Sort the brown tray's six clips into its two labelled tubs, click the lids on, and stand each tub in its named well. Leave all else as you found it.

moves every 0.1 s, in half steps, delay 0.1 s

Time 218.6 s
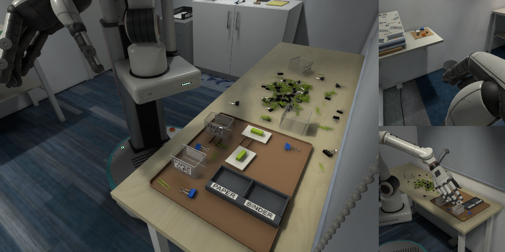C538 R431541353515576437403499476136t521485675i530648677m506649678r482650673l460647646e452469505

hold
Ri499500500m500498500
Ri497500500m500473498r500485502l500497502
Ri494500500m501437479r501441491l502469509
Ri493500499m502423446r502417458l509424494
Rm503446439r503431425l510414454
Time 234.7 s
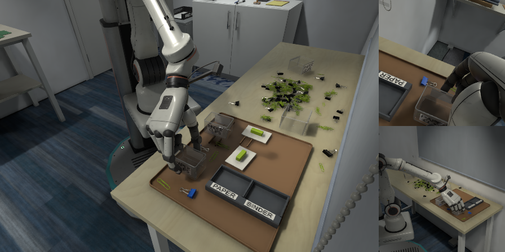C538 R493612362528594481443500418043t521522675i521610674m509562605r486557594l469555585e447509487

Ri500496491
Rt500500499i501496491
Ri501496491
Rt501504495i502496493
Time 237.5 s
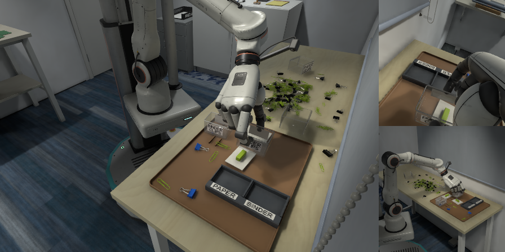C538 R545602370526594480443499418035t521526665i523600656m509564589r486560580l469560572e464509469

R598528515
R577534512
R546538507
R520534504
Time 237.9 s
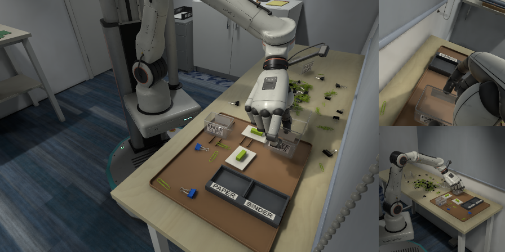C538 R562609373526594480443499418035t522526665i524600656m509564589r486561579l469560572e477513463

R504526502
R498514501
R496506501
hold
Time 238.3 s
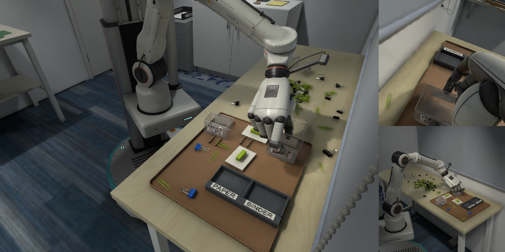C538 R563613373527594481443500418035t522526665i524600656m509564589r486561579l469560572e478513463

hold
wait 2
R497496500
hold
R497496500
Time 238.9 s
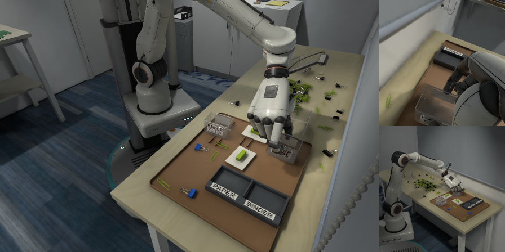C538 R563613373527594481443500418035t522526665i524600656m509564589r486561579l469560572e478513463

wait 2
Rt500504499i500497499
Rt499500500i500499500
R497496500t500499502i500501501
Ri500502503
Rt500498505i499502505
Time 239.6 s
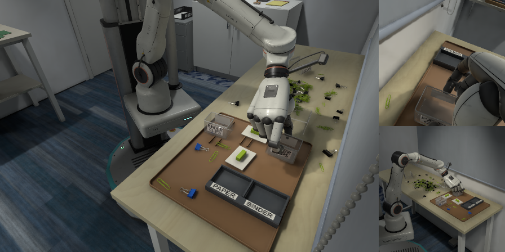C538 R563613373527594481443500418038t522524667i523601657m509564589r486561579l469560572e478513463

Rt499496506i499502506
R498498501t500495509i498506514m500499506r500500504l501497503
Rt499496504i499504510m500498510r500498505l500498504
Rt500502499i499505507m500498511r500497510l501497508
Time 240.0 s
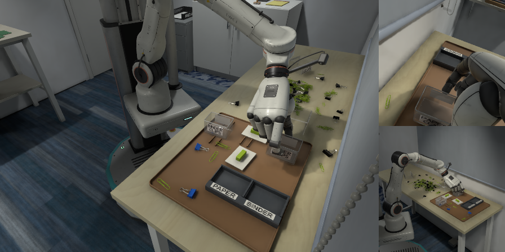C538 R563613373528594481443500418046t521518676i521608671m509562595r486560583l469557575e478513463

Ri500502502m500500509l500500505
Rm500500506r500500505l501500503
Rt500502499r500500503l501500502
R497488500t500501499m500500502r500500503l501500502
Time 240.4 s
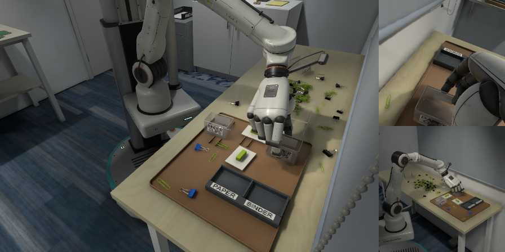C538 R563613373527594481443500418042t521522673i521610673m509561604r486558591l469557581e478513463

R497468500t499501500l500500502
R487448498499502498500t499500500r500499502l500500502
R471438491t501500500
R446444481496504498500t500500499
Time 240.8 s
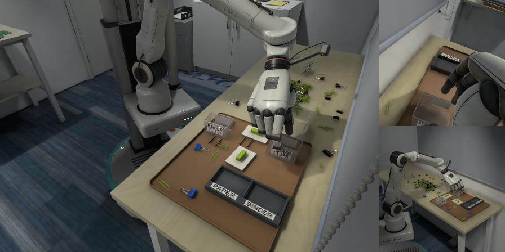C538 R560603372528594480443499418042t521523673i521610673m509562605r486557594l469556583e473512465

R418460471493506498500l501499501
R403480465493506498500t500499500
R395492462493506498500t501500500
R396504461493506498500
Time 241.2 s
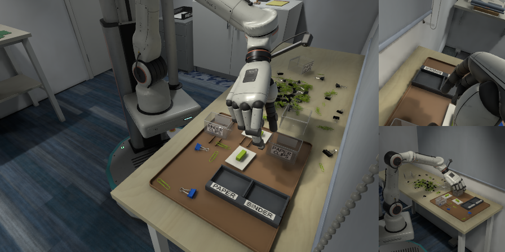C538 R541598364529592474440497420042t521522672i521610673m509562605r486557594l470555584e461509470

R396512461492506499500
R398518462492508499500
R399520464492508499500
R398524462493508501500
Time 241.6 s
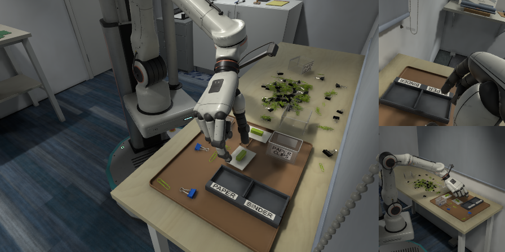C538 R519601356529590469436494423042t522523672i521610673m509562605r486557594l470555584e454508476

R399528461491508502500
R403530463490508501500
R411532466492506499500
R428532470494506500500
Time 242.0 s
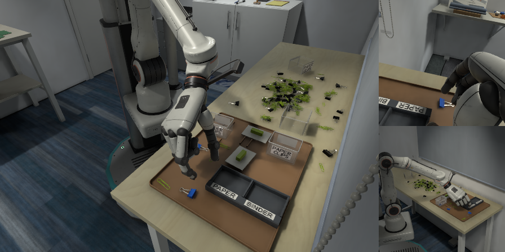C538 R499608347529588463433491426042t522523672i521610673m509562605r486557594l470555584e452508477

R452528476
R471520485
hold
hold
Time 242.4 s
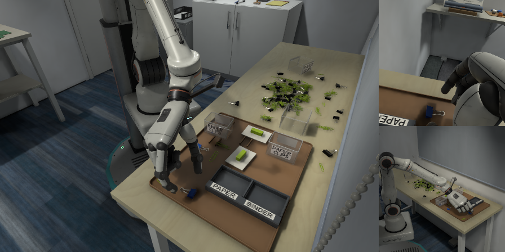C538 R492612344528588462432490427041t522523672i521610673m509562605r486557594l470555584e453508475

hold
hold
hold
hold
R500500500
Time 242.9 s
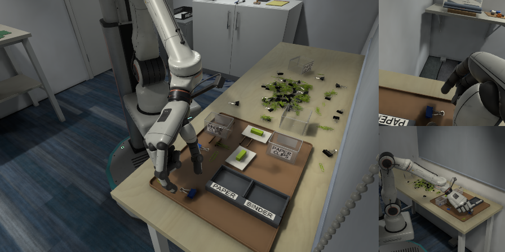C538 R492612344528588461432490428041t522523672i521610673m509562605r486557594l470555584e454508475

hold
R500500500
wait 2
R500500500t500503495i501495490
R502502499t501509486i502490483
Rt501511484i502490486
Rt502510489i502490494
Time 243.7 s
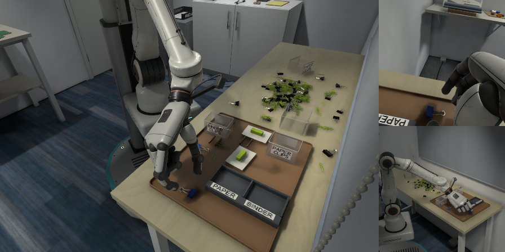C538 R492612344528588461432490427030t523530662i523601659m509562605r486557594l470555584e454508474

Rt501508495i501491499
R499502498t501506499i501494500
R503516495i500497500
R508532488500502500500t500503500
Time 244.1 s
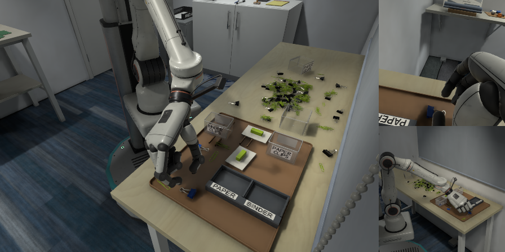C538 R492613343528588461432490428016t524540655i524592657m509562605r486557594l470555584e455508473

R511538485500504500500t500502500
R511536485498504501500t500498499i500498499
R508528488t501501499i501496498m500500498r500501498l500500499
R506522492t501500500i500499500m500501500r500501500l500500501
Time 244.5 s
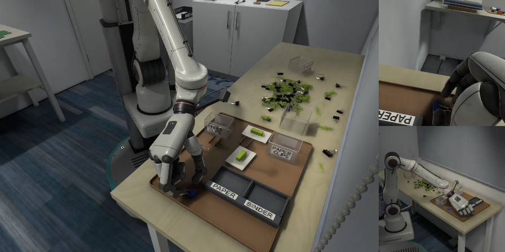C538 R494621340526588461430489429014t524541654i524591657m509561605r486557594l470555584e459509465

R505512496t500502500m500500501l500500501
Rr500500501
Rt500500502
R499502498500500500500t500500502
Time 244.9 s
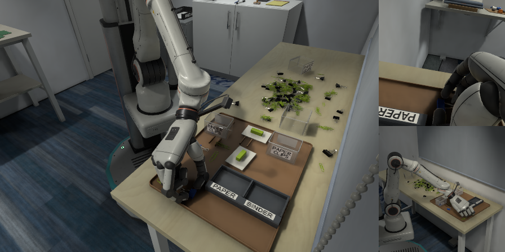C538 R495623339527588461430489429011t525543653i525590657m509561606r486557594l470555585e460510464

hold
hold
Rt500502501i501497500
Rt500504501i501494500
hold
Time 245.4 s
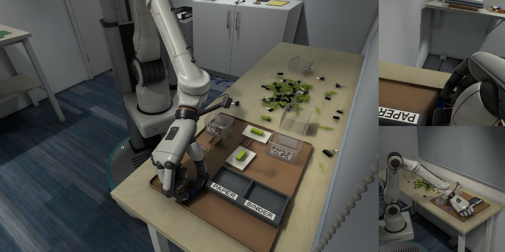C538 R495623339527588461430490429009t525544654i525588657m509561606r486557594l470555585e460510464

Rt499504500i500494499
Rt500499500i500498499
Rt500502499i501497498m500500498r500500498l501500498
Rt500504498i501495497m500499495r500500496l501500496
Rt500505498i501494497r500500496
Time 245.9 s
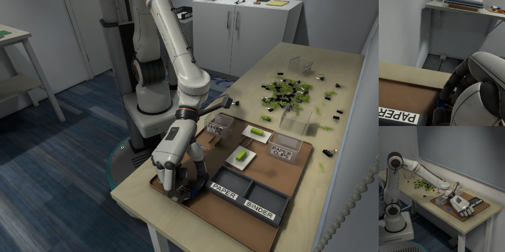C538 R495623339527588461430490429007t525544654i526585657m509561603r486557592l470556583e460510464

Rt500506498i501493497m500500495r500500496l501501496
Rm500500495r500500496l501501496
Rr500500496
Rm500500496r500501496l500501497
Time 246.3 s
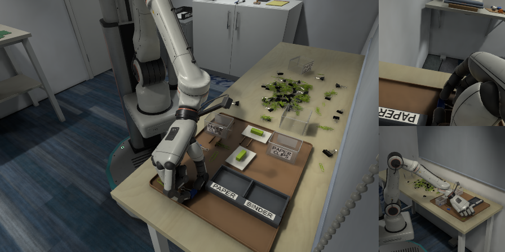C538 R495623339527588461430490429007t525544654i526585657m509561597r486557587l470557578e460510464

Rm500500496r499501496l500501497
R498500501
R500484503m500501496r499501496l500501497
R504468510
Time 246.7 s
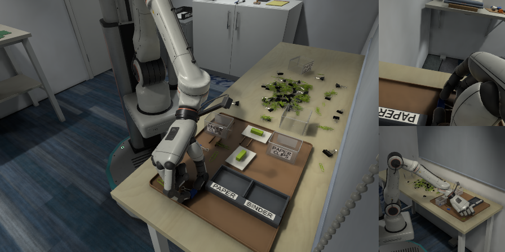C538 R495622339526588461430490429007t525544654i526585657m509561592r486558583l469558575e459510464

R512456529502504499500t500506498i501494497l500501498
R522458552502506499500t500504499i500496498m500502498r500502499
R533462574503510497500t500503499m500502501r500502500l500500501
R541466589505512496500t500504499m500501502r500501501
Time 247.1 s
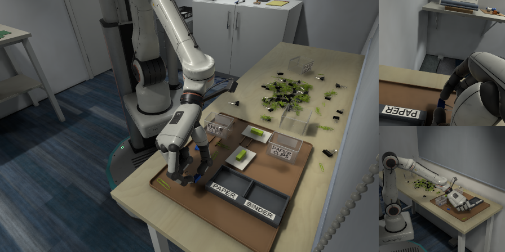C538 R500613349526588460427490433009t525544654i525585657m509563590r486560580l469559573e455508474

R546470598505512496500m500500501l501500501
R546474598506512495500t500505498i501495498m500500499r500501499l501500500
R545482596506514495500t500506498l501500499
R545484599507512496500i501494497m500500498
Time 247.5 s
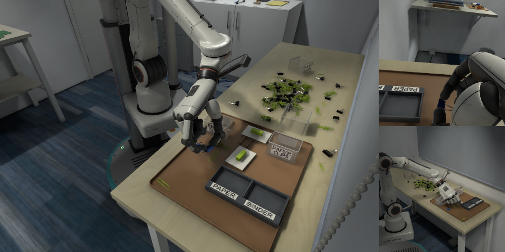C538 R510607370524588458420494441009t525544655i525585657m509564590r486561581l469559573e449509481

R545488599509512495500
R546492598508512493500t500507498i501493497r499501499l500501499
R542500591506510495500
R539508580506508495500
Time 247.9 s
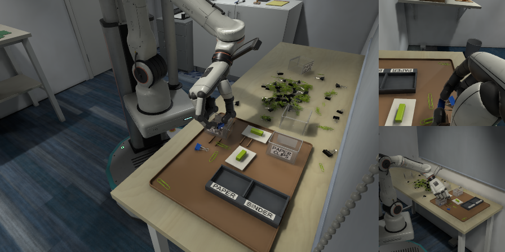C538 R519605391523588458414497449008t525545655i525585657m509563589r485561580l469560572e447509480

R525518553506506498500
R512524529504502499500
R504518510
R500506503
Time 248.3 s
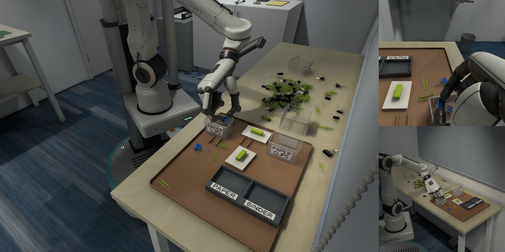C538 R523609399522588458413499451008t525545655i525585657m509563589r485561580l469560572e449508478

Rt500506497i501494497m500501500
Rt500504498i501496498
Rt500503499i500497499m500500501r500500501l501499501
Rt500501500i500499500r500499500l500500501
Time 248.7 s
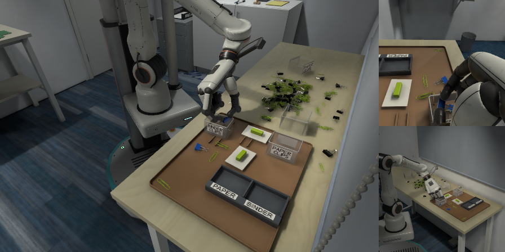C538 R523609399523589459413500451009t525545655i525585657m509564589r485561580l469560572e449508479

R498498501t500499500i500501500m500499500r500500499l500501500
Rt500498500r500500499l500501499
R499494498t500497500i500503500
R497480497t500494500i499508500m500499506r500497504l501497503
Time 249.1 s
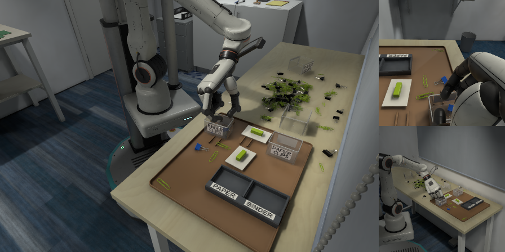C538 R523609399523589459413500451011t524543655i525586657m509563589r485561579l468560572e449508479

R495468497501498502500t499489501i498513499m500498510r500497509l502495505
R482474492504492502500t499491500m500498510r500497509l501498505
R471488483507484505500t499495500m500500509r500499503l501498505
R460496476511476506500i500502500r500500503l501499507
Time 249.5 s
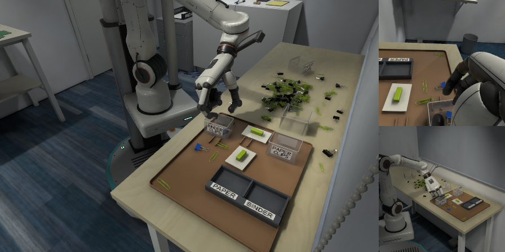C538 R520604397523590464416500445026t523533655i523599656m509561601r486557588l469556578e443509482

R454500472512472508500m499501504r500500503l501499506
R450502470512470511500l501500503
R448506468512466514500m500500501r500500503l500500502
R451508469512466514500r500500503
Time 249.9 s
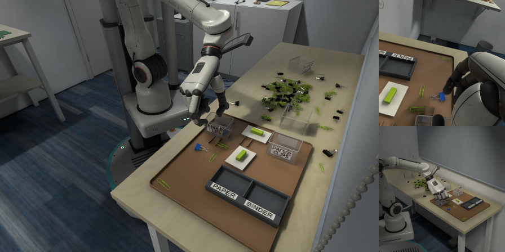C538 R510605391524595479432501427027t523533655i524600656m509562605r486557592l470555584e435511490

R452510470512468514500
R455512473509470513500
R458514473506472513500
R466518477504480510500
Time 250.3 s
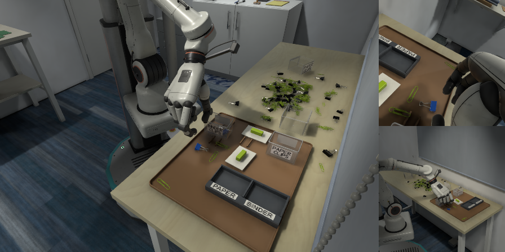C538 R500608386518598492451502413027t523533655i524600656m509562605r486557594l469555585e436512496

R474522483501488507500
R485516492
hold
hold
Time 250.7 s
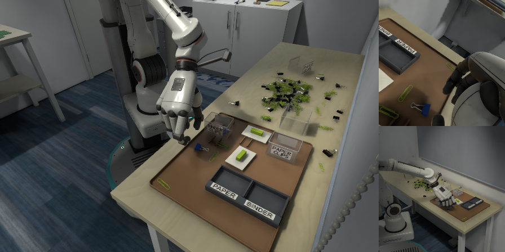C538 R496611384516599494456501410027t523533655i524600656m509562605r486557594l469555585e438512497

hold
R502502499t501505499i500497500
R502506499t501507499i500495500
R505520496500502500500
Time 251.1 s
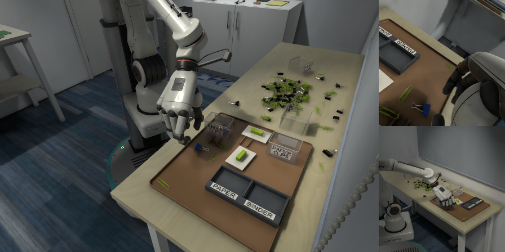C538 R497611383515599493455501411021t524537655i524597656m509562605r486557594l469555585e438512496

R506534495498504501500i500495500
R509540495498504501500i501495500
R507540496t500501500
R506534498499502498500t500502500
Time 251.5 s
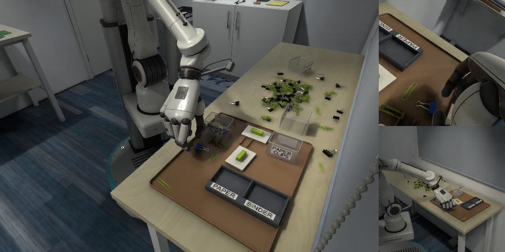C538 R498620382515599493453500412015t524540654i525591657m509562605r486557594l469555585e442510490

R503524497t500499500
R502512499t500501500i500497499m500500499r500500498l501501498
Ri499500500m500500501r501500500l501500500
Ri500499500m500500501r501500500l501500500
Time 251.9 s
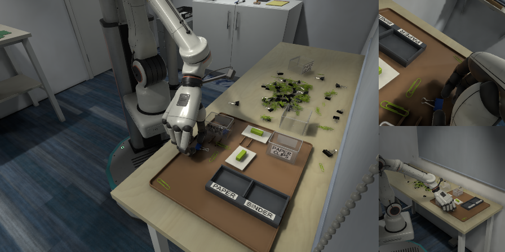C538 R499623382515598492453500412013t524541654i525590656m509562605r486557593l470555584e443510488

Rt500502500i500501500r500500501l500500501
Rt500503500i500497500
Rt500505500i500495500
hold
Rt500499500i500499500
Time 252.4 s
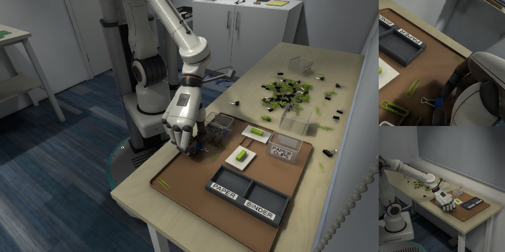C538 R499623382515598492453500412009t524545654i525588657m509562605r486557594l470555585e443510488

Rt500500499i500498499m500500499r500500499l500500499
Rt501503499i501496498m500500496r500500496l501501497
Rt501505498i501495497m500499495l501501496
Rm500500495r500500496l501501496
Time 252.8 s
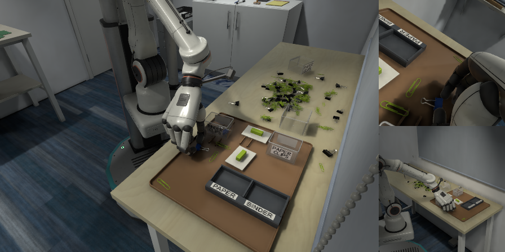C538 R499623382515598492453500412008t524544654i525586656m509562603r486557591l470556583e443510488

Rt501506498i501495498m500500495r500500496l501501496
Rm500500495r500500496
Rt500506498m500500496r500501496l500501497
R500496500m500500496r500501496l500501497
